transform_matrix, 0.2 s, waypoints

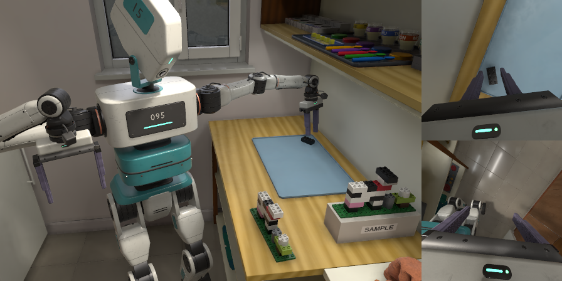R 279 -290 262, 0 0 -100, 0 -100 0, 128. L 26 839 75, 17 3 -99, 17 -99 0, 50. Base. Camera 1098 -280 775, -80 40 -45, 46 89 -2
right matrix: 1.000 0.000 0.001 0.279 0.000 -1.000 0.001 -0.290 0.001 -0.001 -1.000 0.262; gripper: 0.128
left matrix: 0.971 0.170 0.166 0.026 0.168 -0.985 0.028 0.839 0.168 0.000 -0.986 0.075; gripper: 0.050
base: 0.000 0.000 0.000

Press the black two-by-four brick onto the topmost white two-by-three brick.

right matrix: 1.000 0.000 0.000 0.278 0.000 -1.000 0.000 -0.291 0.000 0.000 -1.000 0.262
left matrix: 0.971 0.171 0.166 0.024 0.169 -0.985 0.028 0.840 0.168 0.001 -0.986 0.075; gripper: 0.049
base: 0.001 0.000 0.027
